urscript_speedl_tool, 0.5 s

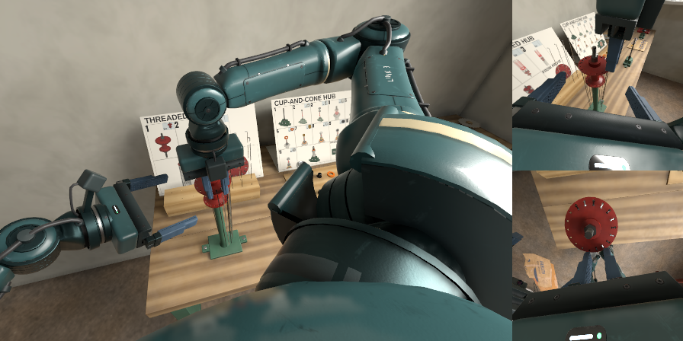R -83 350 315, -2 100 4, 92 0 38, 22. L -163 345 285, 67 34 66, 63 21 -75, 110. Base. Head -55 43. Camera 659, 0 68 73, 100 0 0

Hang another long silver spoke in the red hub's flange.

speedl(in_tool([0.004, 0.001, -0.051, 0.00, 0.00, 0.00]), a=5) # right
rq_move(203) # right
speedl(in_tool([0.000, 0.000, 0.000, 0.00, 0.00, 0.00]), a=5) # left
rq_move(0) # left
set_base([0.000, 0.000, 0.000])
set_head([0.00, 0.00])
